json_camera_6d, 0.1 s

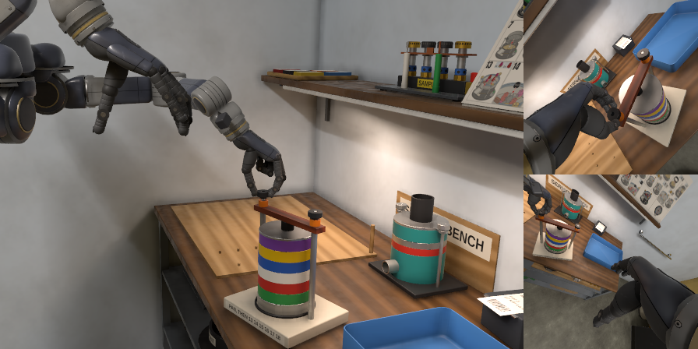R -173 -70 762, -2 97 24, 99 -2 17, 96, tips 15 -12 123, 21 106 124, 4 106 125, -13 107 122, -28 104 102. L 2 36 1185, -2 97 24, -100 0 -5, 20, tips 15 -30 124, 24 -65 125, 6 -64 125, -10 -43 56, -22 -42 51. Base. Camera 589, 2 -97 -24
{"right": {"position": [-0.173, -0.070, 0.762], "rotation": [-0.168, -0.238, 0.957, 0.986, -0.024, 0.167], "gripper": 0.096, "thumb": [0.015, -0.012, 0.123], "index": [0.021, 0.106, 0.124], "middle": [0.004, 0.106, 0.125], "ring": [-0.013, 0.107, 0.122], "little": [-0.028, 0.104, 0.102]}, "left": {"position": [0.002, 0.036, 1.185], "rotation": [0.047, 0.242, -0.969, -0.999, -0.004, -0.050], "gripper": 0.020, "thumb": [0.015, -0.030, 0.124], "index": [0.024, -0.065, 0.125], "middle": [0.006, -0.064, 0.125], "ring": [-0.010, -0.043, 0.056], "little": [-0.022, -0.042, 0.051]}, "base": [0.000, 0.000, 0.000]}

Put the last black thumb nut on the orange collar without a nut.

{"right": {"position": [-0.173, -0.071, 0.762], "rotation": [-0.168, -0.237, 0.957, 0.986, -0.023, 0.167], "gripper": 0.096, "thumb": [0.015, -0.012, 0.123], "index": [0.021, 0.106, 0.124], "middle": [0.004, 0.106, 0.125], "ring": [-0.013, 0.107, 0.122], "little": [-0.028, 0.104, 0.102]}, "left": {"position": [0.003, 0.037, 1.186], "rotation": [-0.355, 0.220, -0.908, -0.935, -0.100, 0.341], "gripper": 0.005, "thumb": [0.019, -0.062, 0.111], "index": [0.022, -0.049, 0.119], "middle": [0.006, -0.051, 0.119], "ring": [-0.010, -0.043, 0.056], "little": [-0.021, -0.042, 0.051]}, "base": [0.000, 0.000, 0.000]}
